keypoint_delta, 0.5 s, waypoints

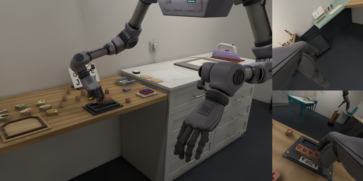R -202 494 1203, 20 97 16, 64 0 -77, 21, tips 15 28 124, 22 64 125, 5 64 124, -12 42 56, -28 39 51. L 168 377 570, 0 100 0, 79 0 61, 96, tips 15 12 123, 26 -105 124, 5 -106 125, -16 -106 122, -40 -102 103. Base. Camera 544, 0 35 94, 100 -1 0

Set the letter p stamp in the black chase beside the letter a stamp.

R502510501509500489490500511t501515495i499492498m500493497r500500500l500500500 L500500500t500500500 B500500500
